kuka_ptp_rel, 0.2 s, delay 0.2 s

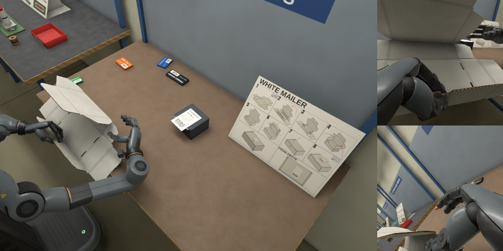R joints 8 25 -3 56 -56 77 143, 513 -208 1001, -21 97 -12, 96 22 15, 65, tips 17 6 124, 27 88 125, 6 88 125, -16 87 121. L joints -39 18 -41 112 3 -4 35, 311 4 880, 20 -70 -69, -97 -4 -25, 0, tips 16 -36 122, 24 -48 123, 6 -52 122, -13 -55 119. Torso joints 817. Base. Camera 285 -877 1811, 42 46 -78, 74 -68 0

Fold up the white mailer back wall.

R: PTP_REL {A1 4.34, A2 1.57, A3 -2.33, A4 -3.79, A5 -2.61, A6 0.87, A7 -4.96}
R: GRIP(52.6)
R: SET_thumb({thumb_x 0.0, thumb_y -11.2, thumb_z 0.9})
R: SET_index({index_x 0.6, index_y 2.2, index_z 0.0})
R: SET_middle({middle_x 0.0, middle_y -1.2, middle_z 0.0})
R: SET_ring({ring_x 0.2, ring_y -2.5, ring_z 0.0})
L: PTP_REL {A1 -0.92, A2 -0.54, A3 0.17, A4 -0.25, A5 -0.67, A6 2.16, A7 -1.14}
